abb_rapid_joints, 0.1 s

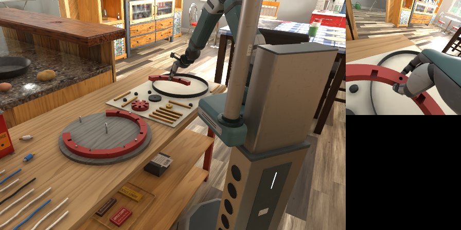R joints -10 31 121 -16 39, 604 132 97, 16 42 -90, 94 -34 0, 12, tips 16 28 124, 15 65 125, 7 45 62. Torso joints 635. Base. Camera -662 643 617, 80 -34 -49, -37 -93 5
MoveAbsJ [-10.3,30.8,120.9,-16.2,39.3], vmax, fine, tool0;
g_MoveTo 12.0;
Set_thumb [15.9,28.0,124.1];
Set_index [14.9,65.0,125.2];
Set_middle [6.7,44.8,62.5];
Set_torso [635.1];
Set_base [0.0,0.0,0.0];

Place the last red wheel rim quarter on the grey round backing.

MoveAbsJ [-16.3,29.9,121.8,-15.7,39.0], vmax, fine, tool0;
g_MoveTo 0.0;
Set_thumb [17.5,45.5,119.1];
Set_index [17.9,47.2,119.3];
Set_middle [6.6,44.9,62.4];
